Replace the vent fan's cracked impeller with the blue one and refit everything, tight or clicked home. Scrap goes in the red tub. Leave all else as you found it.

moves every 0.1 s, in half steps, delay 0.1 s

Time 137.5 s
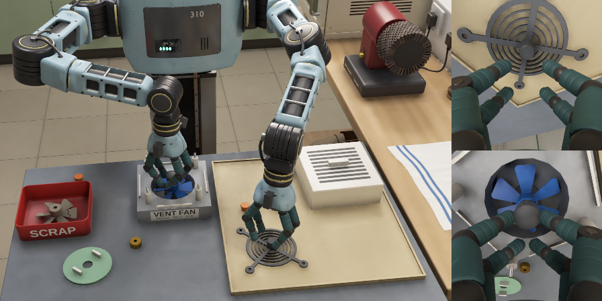C538 R467732515498600493593499463023t519481630i519520631m481510628r481490628e395666539 L523734472491598482589500455032t519524631i519476631m481476631r481524631e546667556

hold
L502498506
hold
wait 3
R493500505499546503500i500487496m500498499r500502499
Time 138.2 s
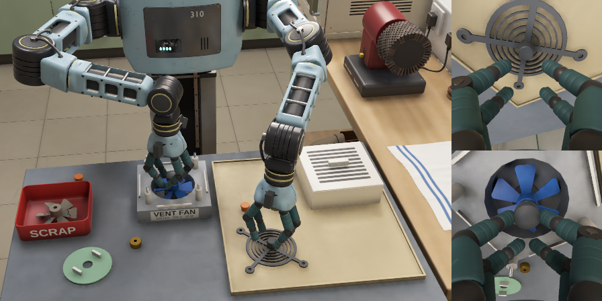C538 R467732515498600493593499463023t519481630i519520631m481510628r481490628e395666539 L524734472491598482589500455032t519524631i519476631m481476631r481524631e547667556

R487500510499592503500t500507498
R484500515499626503500m500498499r500502499e508490499
R486500519500636500500i500487496e506492500
R491500521500638500500
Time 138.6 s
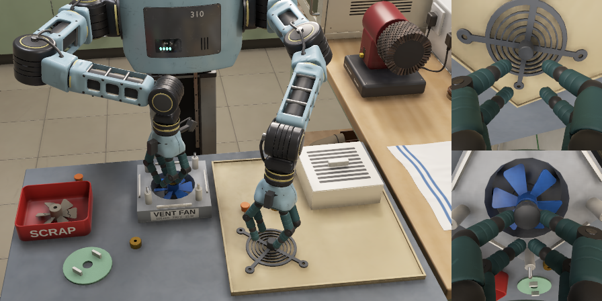C538 R465732516494600494569500427022t519481630i519520631m481509627r481492627e395666539 L524734472491598482589500455032t519524631i519476631m481476631r481524631e547667556

R494500522500638500500
R498500522500636500500
R502500521500636500500
R506500519500638500500
